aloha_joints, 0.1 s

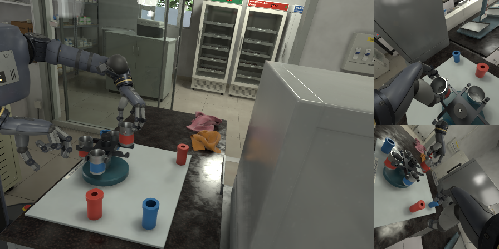R joints 51 74 -44 115 90 -49 -25, 526 -270 227, 34 6 -94, 53 81 24, 52, tips 15 13 124, 24 80 125, 6 80 125, -10 40 66, -21 39 59. L joints 76 28 -68 96 58 -72 60, 600 13 222, -6 -29 -95, -98 18 0, 42, tips 15 -17 125, 24 -75 125, 6 -75 125, -10 -43 56, -22 -42 51. Torso joints 685. Camera 935 -724 599, -16 90 -40, 97 23 13
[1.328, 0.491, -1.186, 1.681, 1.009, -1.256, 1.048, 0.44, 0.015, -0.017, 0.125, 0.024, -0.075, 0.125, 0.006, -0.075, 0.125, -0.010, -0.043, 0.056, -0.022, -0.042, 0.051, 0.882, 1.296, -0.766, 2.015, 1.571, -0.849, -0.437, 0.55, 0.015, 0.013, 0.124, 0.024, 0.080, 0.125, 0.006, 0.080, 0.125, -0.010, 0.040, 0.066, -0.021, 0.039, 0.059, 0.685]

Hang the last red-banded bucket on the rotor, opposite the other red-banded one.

[1.314, 0.486, -1.188, 1.671, 1.004, -1.236, 1.038, 0.29, 0.020, -0.062, 0.108, 0.021, -0.050, 0.118, 0.005, -0.054, 0.117, -0.010, -0.043, 0.056, -0.021, -0.042, 0.051, 0.881, 1.297, -0.766, 2.015, 1.573, -0.848, -0.439, 0.54, 0.015, 0.013, 0.124, 0.024, 0.080, 0.125, 0.006, 0.080, 0.125, -0.010, 0.040, 0.066, -0.021, 0.039, 0.059, 0.685]
